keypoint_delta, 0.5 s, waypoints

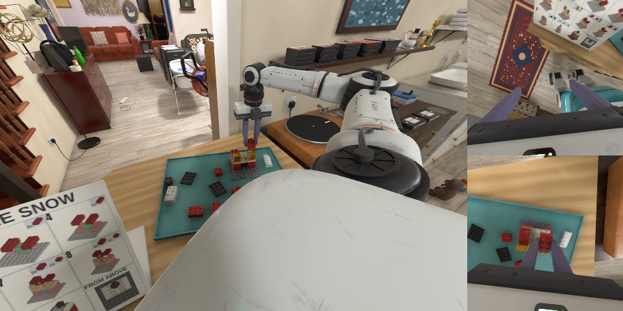R 69 409 571, 1 100 -1, 98 -1 20, 30. L -301 150 -211, 0 100 0, 50 0 87, 128. Base. Head -60 40. Camera 532, 0 65 76, 100 0 0

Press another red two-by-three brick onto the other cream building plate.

R501538501508500504488500500 L501500499 B499500500 E500500
